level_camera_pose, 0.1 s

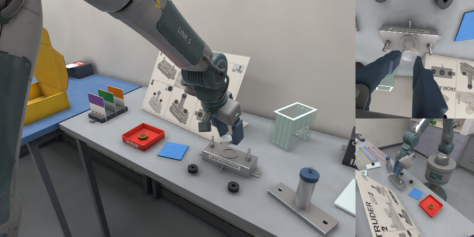R 122 371 597, 29 88 39, -67 -10 74, 33. Camera 473, -2 47 88, 100 4 0
R531593399529588539433490574033

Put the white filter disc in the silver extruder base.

R533598400530587538434490574027
